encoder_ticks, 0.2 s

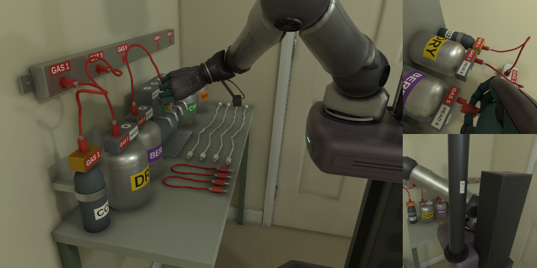R joints -57 63 -79 132 -36 -79 -9, 548 10 249, 83 -32 -46, 33 94 -6, 3, tips 18 33 106, 18 57 108, 6 45 63, -10 43 56, -22 42 51. Torso joints 697. Base. Camera 239 761 508, 23 -88 -41, -97 -26 0
1399,2760,1144,3546,1637,1149,1948,3,18,33,106,18,57,108,6,45,63,-10,43,56,-22,42,51,697,0,0,2048

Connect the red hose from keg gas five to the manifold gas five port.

1273,2729,964,3580,1420,1163,1964,0,20,55,94,23,36,93,6,44,63,-10,43,56,-21,42,51,697,0,0,2048
